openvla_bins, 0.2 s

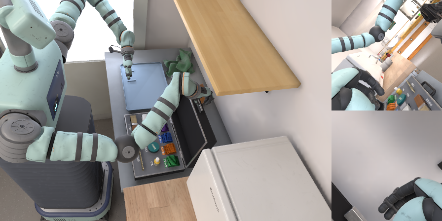R 150 -33 1004, 5 55 83, 95 -29 14, 20, tips 13 23 105, 18 56 105, 4 56 106. L -184 -155 1189, 0 90 43, -26 -42 87, 30, tips 13 -10 91, 13 -68 92, 5 -37 62. Base. Camera 1061, 12 -60 -79

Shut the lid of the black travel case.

124 136 139 128 128 128 65 128 128 128 128 128 128 128 128 128 128 128 128 128 128 128 95 128 128 128 128 128 128 128 128 128 128 128 128
